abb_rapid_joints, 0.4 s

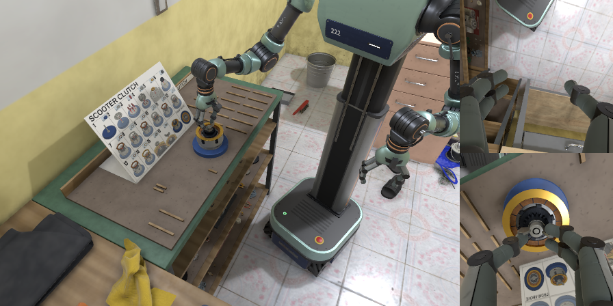R joints 12 19 96 20 -107 1, 474 -344 133, 1 0 -100, 100 2 1, 23, tips 0 -20 146, 12 20 147, -12 19 147. L joints -21 21 136 21 -112 -43, 289 277 159, 0 0 -100, -51 86 -1, 78, tips 0 48 145, 12 -47 147, -12 -47 147. Torso joints 891. Base. Camera 1072 423 940, -48 -51 -71, -72 69 -1
T_ROB_R: MoveAbsJ [11.8,19.5,95.9,20.0,-106.8,0.9], vmax, fine, tool0;
T_ROB_R: g_MoveTo 22.5;
T_ROB_R: Set_thumb [0.0,-20.1,145.5];
T_ROB_R: Set_index [11.5,19.7,146.7];
T_ROB_R: Set_middle [-11.5,19.3,146.7];
T_ROB_L: MoveAbsJ [-20.6,20.7,135.8,21.2,-112.1,-43.4], vmax, fine, tool0;
T_ROB_L: g_MoveTo 77.8;
T_ROB_L: Set_thumb [0.0,48.0,145.3];
T_ROB_L: Set_index [11.5,-47.0,146.7];
T_ROB_L: Set_middle [-11.5,-47.0,146.7];
Set_torso [890.9];
Set_base [0.0,0.0,0.0];

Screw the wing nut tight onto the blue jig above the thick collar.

T_ROB_R: MoveAbsJ [11.4,19.4,96.5,19.7,-107.2,33.2], vmax, fine, tool0;
T_ROB_R: g_MoveTo 23.1;
T_ROB_R: Set_thumb [0.0,-21.0,145.0];
T_ROB_R: Set_index [11.5,19.1,146.1];
T_ROB_R: Set_middle [-11.5,19.5,147.0];
T_ROB_L: g_MoveTo 78.5;
T_ROB_L: Set_thumb [0.0,47.8,145.3];
T_ROB_L: Set_index [11.5,-47.6,146.7];
T_ROB_L: Set_middle [-11.5,-47.8,146.7];
Set_base [-0.1,0.0,0.0];
